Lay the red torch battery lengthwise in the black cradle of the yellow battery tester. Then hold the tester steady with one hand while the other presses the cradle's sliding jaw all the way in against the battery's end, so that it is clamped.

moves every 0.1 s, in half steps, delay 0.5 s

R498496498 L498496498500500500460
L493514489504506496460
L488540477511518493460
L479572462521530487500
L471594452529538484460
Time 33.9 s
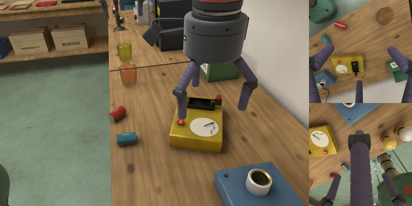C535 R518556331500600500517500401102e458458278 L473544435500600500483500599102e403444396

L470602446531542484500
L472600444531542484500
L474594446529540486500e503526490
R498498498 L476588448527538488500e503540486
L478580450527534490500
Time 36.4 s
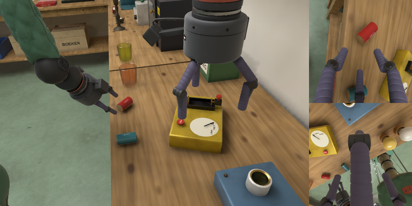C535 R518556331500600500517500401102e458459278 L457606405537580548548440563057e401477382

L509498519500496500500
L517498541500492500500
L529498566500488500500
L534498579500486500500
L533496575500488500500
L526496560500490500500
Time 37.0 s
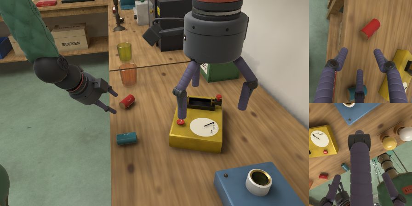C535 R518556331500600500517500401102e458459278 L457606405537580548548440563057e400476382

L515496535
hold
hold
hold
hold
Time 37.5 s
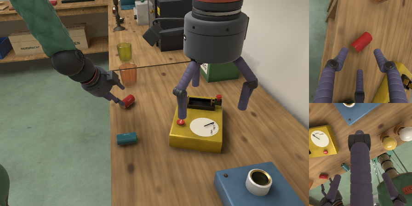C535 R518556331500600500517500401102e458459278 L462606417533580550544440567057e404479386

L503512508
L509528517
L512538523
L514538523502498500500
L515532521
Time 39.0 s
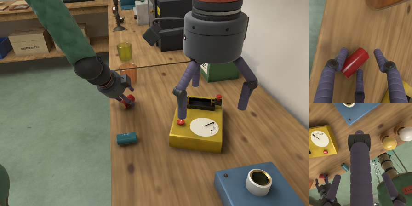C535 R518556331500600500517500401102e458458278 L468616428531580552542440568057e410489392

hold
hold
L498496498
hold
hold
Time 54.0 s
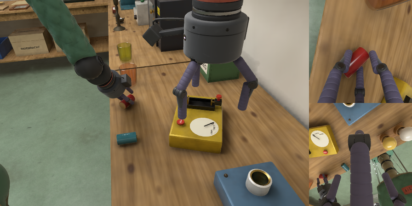C535 R518556331500600500517500401102e458459278 L468616428531580551542440568038e410489392

R490568606533530466460 L577456467491564507500
R489562601534528468460 L574458469494562504500
R487554591532524474460 L577460467494564502500
R486544577528520478464 L585458464494566498500
R490530553521512485500 L597460461496566494500
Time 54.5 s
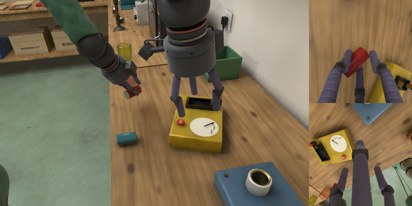C535 R517568349520597512500512401062e457460284 L477603425537584540561446558038e409478392

L607464458499564492500
R497504510506502496500 L616474454499554490500
L620482453499544490500
L620494455501538490500
L622500455501534490500
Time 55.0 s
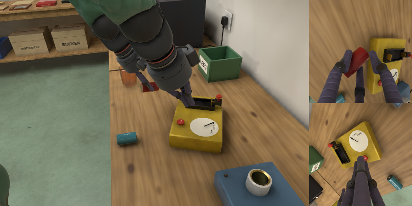C535 R516580368542588524486533407002e455468296 L494595419548586515582450527038e414471397

L607504462501534488500
L587506466501532488500
L556504478503524490500
R496496498 L529500488
L510498495500506496500
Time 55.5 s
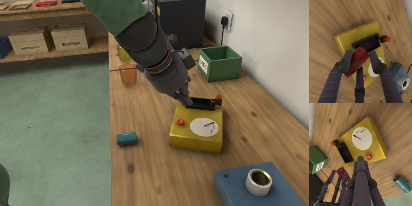C535 R516582370544585527485537408002e454470298 L518592410555583496583445497038e428473401

hold
hold
hold
hold
hold
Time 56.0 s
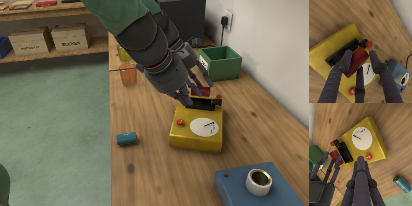C535 R515582371544586527485537408002e454470298 L533594405558580487578440482038e437482399

R496494496
R494494494
L494496496
hold
hold
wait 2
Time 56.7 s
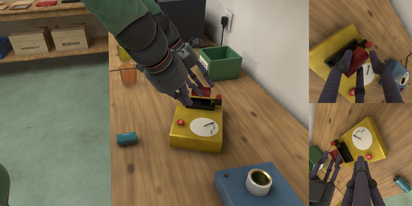C535 R515582370544586527485537408002e454470298 L533594405559580486578440481038e437482399

hold
hold
L498494498
hold
hold
L496496498
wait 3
L496510498
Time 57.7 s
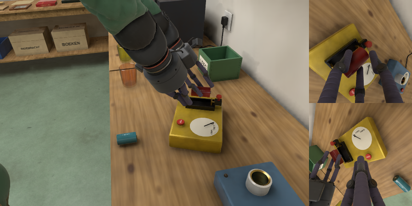C535 R515581370544586527485537408002e454470298 L533594405559580486578440481038e437482399

L496526498500502498500
L494538498500504498500
L496538498
L496530498
L496522496500500500512
L496512496
L496502498
hold
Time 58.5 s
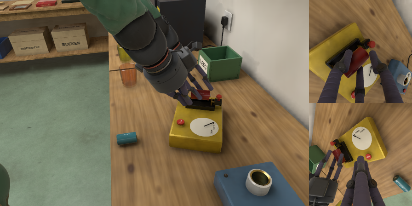C535 R515581370544586527485537408002e454470298 L533598405559580485577439481038e438485400

hold
hold
hold
hold
R498516524514496505500 L494482498
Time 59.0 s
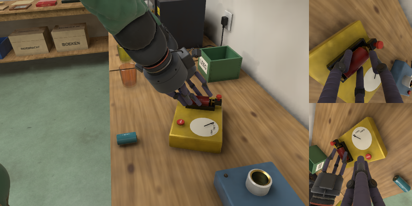C535 R515581370544586527485537408002e454470298 L533603405559579485577439480039e439489400

R499534546524494508500 L494468498
R499534544522494508500e513554511 L496464498
R498518526e502540504
Re494528500 L494490496
Re488522495
R496496498502500500500
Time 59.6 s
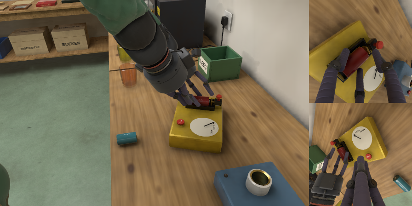C535 R515582371544585529485538409002e454470298 L533603405559579485577439480050e439489400

Re488522495
Re486524495
Re482526493
Re484530497
Re484530497
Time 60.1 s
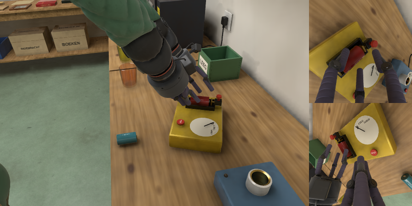C535 R515586377540584537486546412002e455477299 L532598405559579485577439480050e438486400

Re482530495
Re482530495
Re480534495
Re480538497
Re480538497
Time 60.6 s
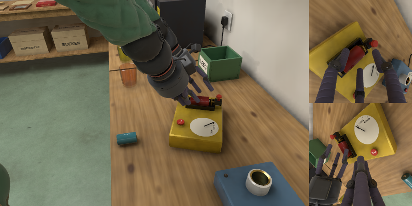C535 R515586377540584538486546412002e451481297 L532599405559579485577439480050e438486400

Re480538497 L498496498500500500460
R497512514508498503500 L500488496500500498460
R499532542522494508500e519548515 L506478494500500498460
R499556564529490510500 L515468493500500496500
R507566571531492510500 L531472490500498496460
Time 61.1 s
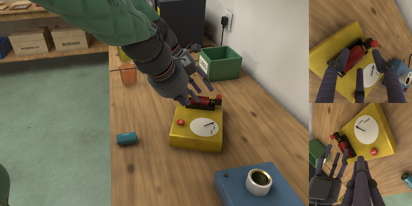C535 R515587377540584538486546412002e446487295 L532599405559579485577439480050e438486400

R509572563527494508500 L549482486498498494468
R510570549518496503500 L561490482499498492500
R511566535510498501500 L566496481497498490500
R507546521 L555500484
R501528508 L543506485498498494500
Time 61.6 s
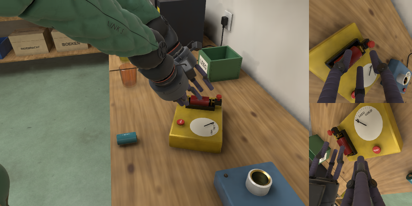C535 R515591383535582546487553416002e446495297 L533596405560579485576438480032e438485400

R500514500 L529512488500500496500
R498510498 L523514492500500496500
R498510498 L517518493
R498510498 L512520495
L500516498
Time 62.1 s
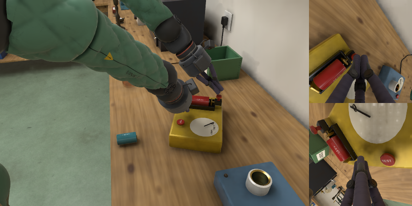C535 R518606393531577556487562422002e453508303 L545595403564576485573434482002e443489396

L486510501
L476504504
L472500504
L468502506
L468504504
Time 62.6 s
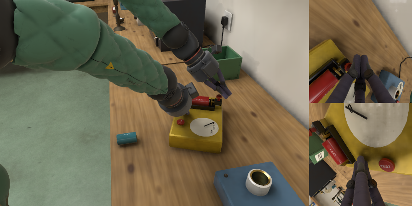C535 R518608394531576557487562423002e453511304 L551598401565574485572433483002e446496395

L476504502
L482504501
hold
hold
hold
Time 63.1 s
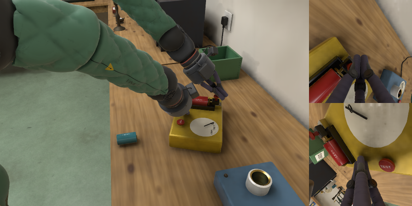C535 R518608394531576557487563423002e453511304 L548600402566574485572432483002e444495396

L494482498500500500512
R496506496500500500512 L498460498
R496486496 L485434509
R494462494 L470414524502500500540
R489434481 L445412540500500500540
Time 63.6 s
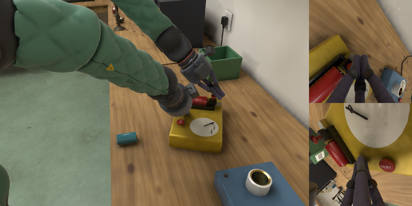C535 R518608394531576557487563423002e453511304 L546600402566573485571432483002e443495397

R485416465500500498540 L426412553500500500540
R476412442500500500540 L415418562500500500540
R467420423500500500540 L415424562500500500539
R464428411500500502540 L426438555
R463436409500500500540 L441452544
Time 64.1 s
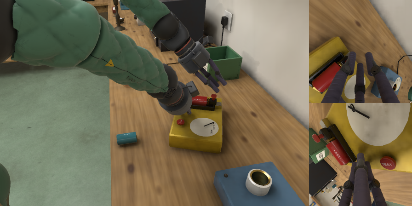C535 R518606394531576557487562423014e453509303 L543590405566574485571432483032e440487397

R468448419500500500540 L462470525
R475460436500500502540 L479484513
R485476459500500502534
hold
R495496490
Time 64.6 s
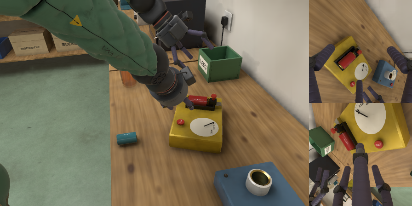C535 R512589381532576557487563423054e450491293 L528575418567573485571432483100e427472403

hold
R496496496 L498494498
hold
hold
hold
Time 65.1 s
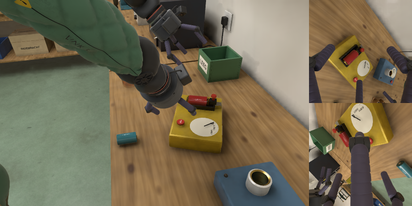C535 R509583371531576557487563423100e446482283 L524572420566573485571432483100e423469404

hold
hold
hold
hold
hold
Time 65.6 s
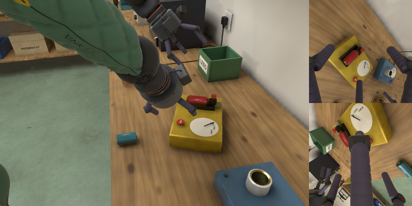C535 R509583371531576557487563423100e446481283 L525572420566573485571432483100e423469404

hold
hold
hold
hold
hold
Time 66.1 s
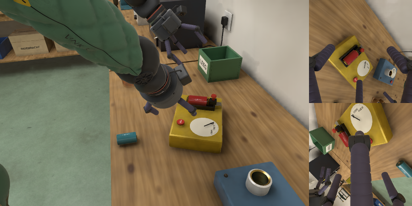C535 R508583371531576557487563423100e446481283 L525572420566573485571432483100e423469404

done
